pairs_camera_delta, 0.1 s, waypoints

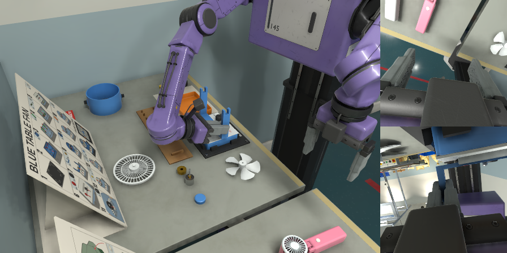R 101 4 952, 84 1 54, -45 -55 71, 9. L 298 71 662, 0 79 61, -63 -47 61, 94. Base. Camera 668, 0 -79 -61

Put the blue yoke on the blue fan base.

R: position x=+0 y=+5 z=+5 rotation rx=-0.3 ry=-0.3 rz=-0.1 grip=-9 | L: position x=-1 y=+0 z=+0 rotation rx=+0.0 ry=+0.3 rz=+0.3 | base forward=+0 left=+0 turn_left=+0.0
